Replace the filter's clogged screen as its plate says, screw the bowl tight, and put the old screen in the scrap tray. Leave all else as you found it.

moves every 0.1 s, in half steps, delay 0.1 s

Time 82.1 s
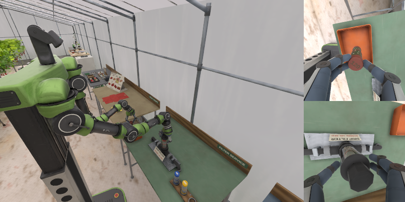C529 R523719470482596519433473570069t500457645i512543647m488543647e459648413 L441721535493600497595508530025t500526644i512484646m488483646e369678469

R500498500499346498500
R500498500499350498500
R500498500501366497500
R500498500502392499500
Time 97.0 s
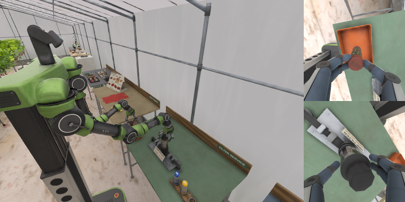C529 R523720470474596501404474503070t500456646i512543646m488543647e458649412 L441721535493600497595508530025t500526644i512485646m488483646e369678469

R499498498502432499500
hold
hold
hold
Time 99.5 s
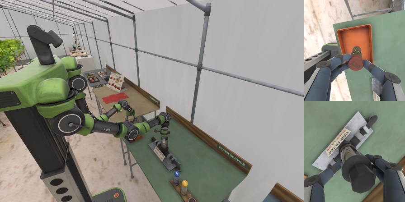C529 R523721470508597525526474593053t500463644i512532646m488533646e460646414 L441720534493600497595508530025t500526644i512485646m488483646e369678469

R494498501501654502500
R495498503501654502500
R495496503501650502500
R496496502501642502500
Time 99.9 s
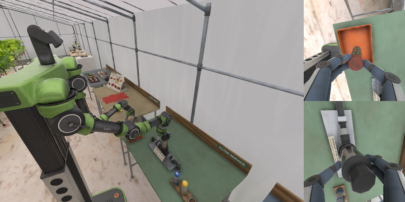C529 R522721470524597510588474539052t500463644i512532646m488533646e462644414 L441721534493600497595508530025t500526644i512485646m488483646e369678469

R496496500503614501500
R496496500502582499500
R496496500502554499500
R497496499500540500500
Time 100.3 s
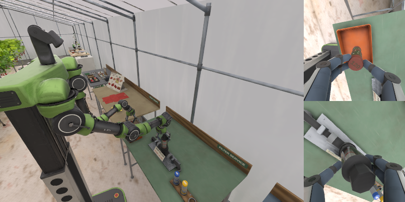C529 R522721470525597494594474480052t500463644i512533646m488533646e461646413 L441721535492600497595508530025t500526644i512485646m488483646e369678469

R497496499500534500500
R496496497500532500500
R496496497500530500500
R496496497500530500500
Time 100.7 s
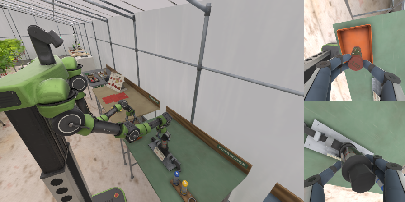C529 R523721470523597489589475461052t500463644i512533646m488533646e461646413 L441721534493600497595508530025t500526644i512485646m488483646e369678469

R497496499500530500500
R497496499502532499500
R497496499502532499500
R497496499502532499500
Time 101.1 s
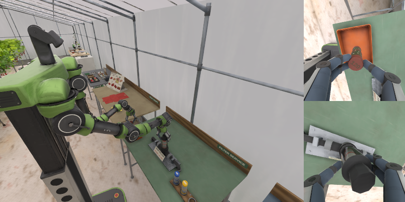C529 R523721470521597486580475446052t500463644i512533646m488533646e461646412 L441721534493600497595508530025t500526644i512485646m488483646e369678469

R497496499500532500500
R497496499500532500500
R497496499500526500500
R496496497499520498500
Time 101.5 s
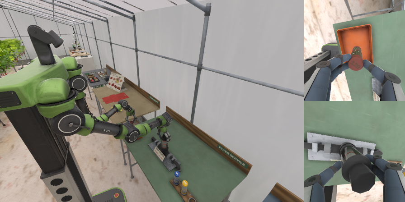C529 R523721470518597482570475433052t500463644i512533646m488533646e461647412 L441721534492600497595508530025t500526644i512485646m488483646e369678469

R495496498501514497500
R496498497500500500500
hold
hold
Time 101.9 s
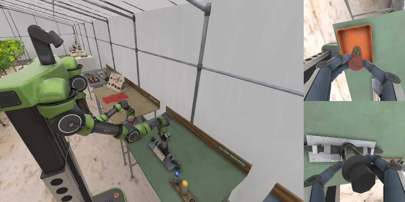C529 R523721470517597481568475431052t500464644i512533646m488534647e461647412 L441721534492600497595508530025t500526644i512485646m488483646e369678469

hold
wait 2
R496498497500506500500
R496498497500510500500
R496498497502512499500
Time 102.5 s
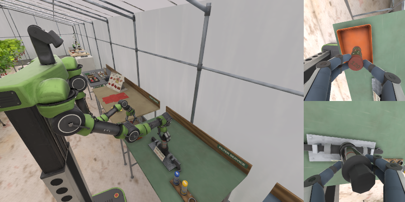C529 R523721470517597481568475431052t500464644i512533646m488534647e461646412 L441721534493600497595508530025t500526644i512485646m488483646e369678469

hold
hold
hold
R496498497500500500500
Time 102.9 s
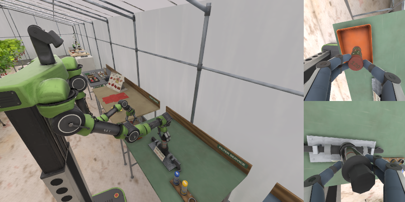C529 R523721470516597481566475429052t500464644i512532646m488534647e461647412 L441721534492600497595508530025t500526644i512485646m488483646e369678469

hold
hold
hold
Rt500533490i500473493m500470491 L499504498
Rt500514498i500488498m500487498 L498512496501502502500
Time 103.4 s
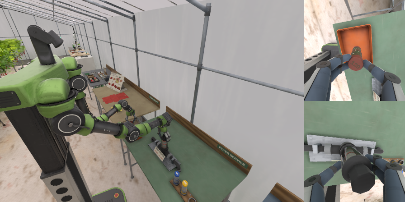C529 R523721470516597481567475430052t500464644i512532646m488534647e461646412 L441721534493600497595508530025t500526644i512485646m488483646e369678469

Rt500499500i500501500m500501500 L500526496t500466485i500530483
R496496497t500498500i500502500m500502500 L500540496
R496486497501512497500t500497500i500503500m500503500 L499550498
R495470496499520498500t500496500i500503500m500503500 L499554498502500499500
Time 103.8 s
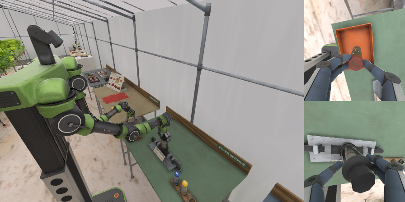C529 R523721470516597481566475429057t500462644i512535646m488537647e461646412 L441725534491600497595509529025t500526644i512485646m488483646e369678469

R497440495498530496500t500490501i500512500m500510500 L499548498
R496416493499540498500t500490501i500516500m500514500 L498540496
R494402489501546497500i500513500m500511500 L498528496
R491400480501550497500i500505499m500505499 L498520496
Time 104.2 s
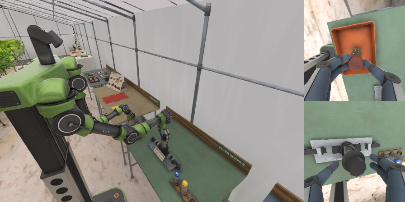C529 R522711470514597478553474419078t500453645i512547647m488547647e459649411 L441734534492600498595508529025t500526644i512485646m488483646e368678468

R484414457499552498500m500500499 L499512498
R474430434499552498500t500499500i500499500 L499508498
R465448417498550501500
R461458410500546500500
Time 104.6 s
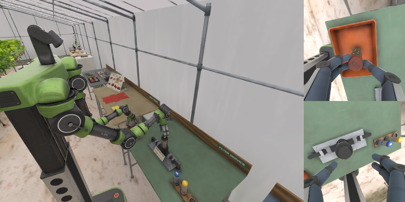C529 R519698463508597475527474407082t500450645i512549646m488549646e456654406 L441736534492600498595508529025t500526644i512485646m488483646e368678468

R468468422500538500500
R477478440500528500500
R486486465498516501500
R493494483498508501500
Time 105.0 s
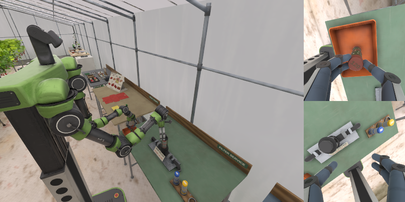C529 R514692451503597475507475403082t500450645i512549647m488549646e450662398 L441736534492600498595508529025t500526644i512485646m488483646e368678468

hold
hold
hold
hold
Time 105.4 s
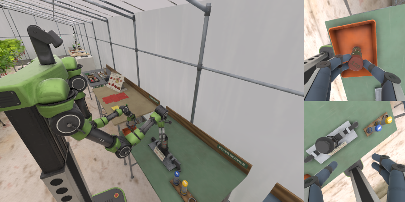C529 R514692450502597474504474404082t500450645i512549647m488549646e449662397 L441736534492600498595508529025t500526644i512485646m488483646e368678468

hold
Lt500474490i500523488m500523489
Lt500491498i500508497m500508497
Lt500501500i500499500m500499500
Lt500502500i500498500m500498500
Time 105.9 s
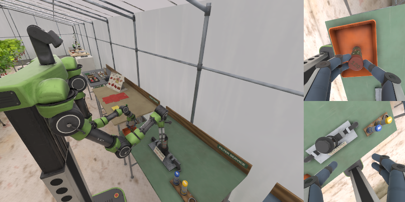C529 R514692450502597474505474404082t500450645i512549647m488549646e449662397 L441736534492600498595508529027t500528644i512484646m488483646e368678468

Lt500503500i500497500m500497500
Lt500503500i500496500m500496500
Lt500513500i500481500m500482500
Lt500513500i500481500m500482500
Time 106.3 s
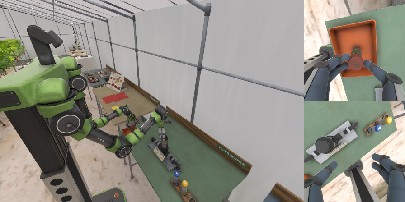C529 R514692450502597474505474404082t500450645i512549647m488549646e449662397 L441736534492600498595508529034t500531645i512480646m488479646e368678468

Lt500509501
Lt500501501i500493500
Lt500497501
Lt500497500
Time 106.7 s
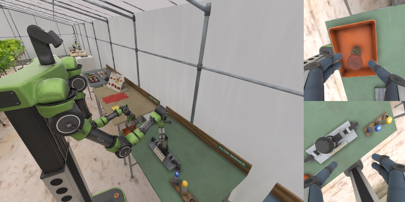C529 R514692450502597474505474404082t500450645i512549647m488549646e449662397 L441736534492600498595508529061t500541645i512463646m488462646e368678468

hold
L499496498
hold
L499490498
L499482498
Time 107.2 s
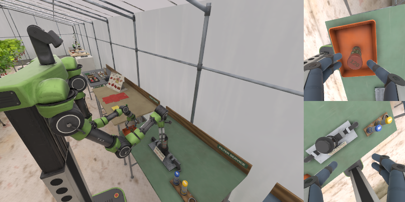C529 R514692450502597474505474404082t500450645i512549647m488549646e449662397 L441736534492600498595508529059t500539645i512462647m488462646e368678468

L496464497
L496448497
L492430493
L488418490
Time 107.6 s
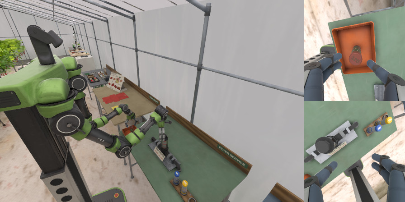C529 R514692450502597474505474404082t500450645i512549647m488549646e449662397 L441730534492600498595508529059t500539645i512462647m488462646e368678468

L482412487
L479414486
L479430486
L483448489
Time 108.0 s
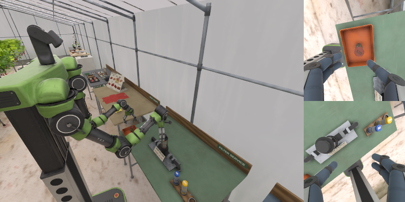C529 R514692450502597474505474404082t500450645i512549647m488549646e449662397 L439716533492600499595508529059t500539645i512462647m488462646e367678467

L489470492
hold
hold
hold
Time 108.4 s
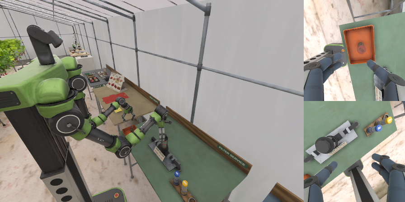C529 R514692450502597474505474404082t500450645i512549647m488549646e449662397 L437711532492600498595508529059t500539645i512462647m488462646e367678467

hold
hold
hold
hold
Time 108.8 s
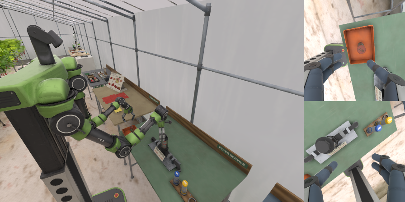C529 R514692450502597474505474404082t500450645i512549647m488549646e449662397 L437711532492600498595508529059t500539645i512462647m488462646e367678467

hold
hold
hold
hold
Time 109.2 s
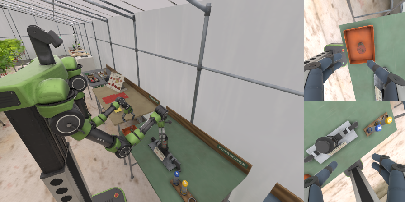C529 R514692450502597474505474404082t500450645i512549647m488549646e449662397 L437711532492600498595508529059t500539645i512462647m488462646e367678467

done
